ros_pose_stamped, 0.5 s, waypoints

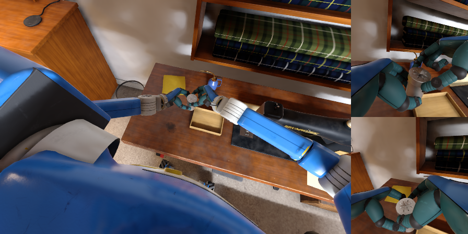R 486 116 155, -15 68 -72, 98 21 -1, 25, tips 15 18 124, 14 73 125, 6 44 66. L 484 127 110, 19 -76 -62, -97 -25 0, 33, tips 15 -21 124, 22 -69 126, 4 -68 125. Camera 109 27 752, 39 18 -90, 42 -91 0
right_pose: {position: {x: 0.4856, y: 0.1165, z: 0.1546}, orientation: {x: -0.583, y: -0.721, z: -0.233, w: 0.293}}
right_gripper: {position: 0.0252}
right_thumb: {thumb_x: 0.0150, thumb_y: 0.0180, thumb_z: 0.1244}
right_index: {index_x: 0.0141, index_y: 0.0728, index_z: 0.1247}
right_middle: {middle_x: 0.0063, middle_y: 0.0437, middle_z: 0.0659}
left_pose: {position: {x: 0.4837, y: 0.1267, z: 0.1100}, orientation: {x: 0.711, y: -0.552, z: 0.343, w: 0.268}}
left_gripper: {position: 0.0327}
left_thumb: {thumb_x: 0.0151, thumb_y: -0.0208, thumb_z: 0.1242}
left_index: {index_x: 0.0217, index_y: -0.0692, index_z: 0.1255}
left_middle: {middle_x: 0.0044, middle_y: -0.0679, middle_z: 0.1252}

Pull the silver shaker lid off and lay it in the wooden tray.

right_pose: {position: {x: 0.4856, y: 0.1166, z: 0.1666}, orientation: {x: -0.583, y: -0.721, z: -0.233, w: 0.293}}
right_gripper: {position: 0.0106}
right_thumb: {thumb_x: 0.0174, thumb_y: 0.0460, thumb_z: 0.1173}
right_index: {index_x: 0.0184, index_y: 0.0461, index_z: 0.1169}
right_middle: {middle_x: 0.0063, middle_y: 0.0447, middle_z: 0.0630}
left_pose: {position: {x: 0.4838, y: 0.1267, z: 0.1101}, orientation: {x: 0.711, y: -0.552, z: 0.343, w: 0.268}}
left_gripper: {position: 0.0180}
left_thumb: {thumb_x: 0.0191, thumb_y: -0.0498, thumb_z: 0.1162}
left_index: {index_x: 0.0198, index_y: -0.0492, index_z: 0.1194}
left_middle: {middle_x: 0.0049, middle_y: -0.0589, middle_z: 0.1220}
